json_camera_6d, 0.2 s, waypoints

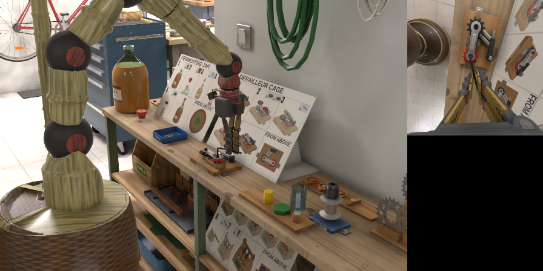R 90 41 1661, 4 93 36, 70 -28 65, 8. Base. Camera 708, -1 -94 -35
{"arm": {"position": [0.090, 0.041, 1.661], "rotation": [-0.710, -0.226, 0.667, 0.703, -0.283, 0.652], "gripper": 0.008}, "base": [0.000, 0.000, 0.000]}

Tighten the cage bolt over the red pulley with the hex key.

{"arm": {"position": [0.079, 0.047, 1.651], "rotation": [-0.590, -0.257, 0.766, 0.807, -0.217, 0.549], "gripper": 0.000}, "base": [0.000, 0.000, 0.000]}
